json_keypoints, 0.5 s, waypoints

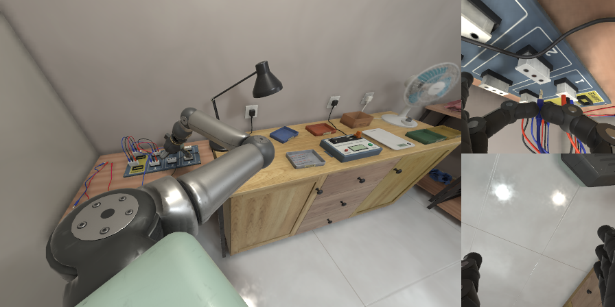R 323 -411 -6, 0 0 -100, 0 100 0, 126, tips 0 -75 145, 23 74 147, 0 74 147, -23 74 147. L 322 722 65, -17 61 -78, -95 -30 -3, 1, tips 0 12 130, 23 -79 145, 0 -7 132, -23 -87 141. Base. Head 45 38. Camera 115 61 552, 55 56 -62, 71 -71 0
{"right": {"points": [322.9, -411.3, 114.5, 322.6, -484.2, -5.6, 322.6, -338.1, -5.4], "thumb": [0.0, -75.3, 145.1], "index": [23.0, 73.6, 146.7], "middle": [0.0, 73.6, 146.7], "ring": [-23.0, 73.6, 146.7]}, "left": {"points": [343.1, 649.2, 158.1, 312.3, 718.8, 64.6, 332.3, 725.2, 65.2], "thumb": [0.0, 11.8, 129.6], "index": [23.0, -78.6, 145.1], "middle": [0.0, -6.8, 132.0], "ring": [-23.0, -86.8, 140.9]}, "base": [0.0, 0.0, 0.000], "head": [0.786, 0.664]}

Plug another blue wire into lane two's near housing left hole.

{"right": {"points": [322.7, -411.2, 114.4, 322.6, -484.2, -5.6, 322.6, -338.1, -5.6]}, "left": {"points": [342.9, 650.1, 142.0, 314.2, 720.3, 48.5, 333.3, 726.4, 49.3], "thumb": [0.0, 3.7, 124.4], "index": [23.0, -77.9, 145.5], "middle": [0.0, 7.1, 123.0], "ring": [-23.0, -78.8, 144.2]}, "base": [0.0, 0.1, 0.001]}
